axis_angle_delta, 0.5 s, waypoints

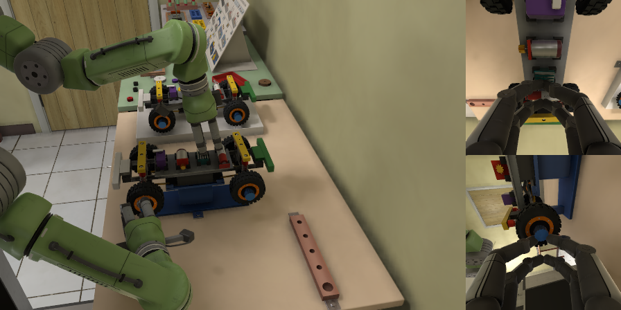R 325 -46 92, -25 95 -19, -4 -21 -98, 12, tips 17 -15 145, 18 12 145, -18 6 143, -18 -6 142. L 506 71 165, 18 1 -98, 1 100 1, 0, tips 18 3 145, 18 -6 145, -18 -5 145, -18 4 146. Base. Camera 431 -669 670, 14 80 -58, 99 -17 0

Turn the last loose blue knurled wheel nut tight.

right position: 0.8 0.1 -0.6; rotation: 0.27 -0.95 0.13 18.3; gripper: 1.7; thumb: 0.0 -0.3 0.0; index: 0.0 0.3 -0.1; middle: 0.0 0.3 0.0; ring: 0.0 -0.3 0.0
left position: -0.2 0.0 -1.2; rotation: -0.34 0.33 0.88 0.5; thumb: 0.1 -3.0 -2.0; index: 0.0 4.2 -3.2; middle: 0.0 4.0 -3.2; ring: 0.0 -4.0 -3.3
base: 0.0 0.0 0.0
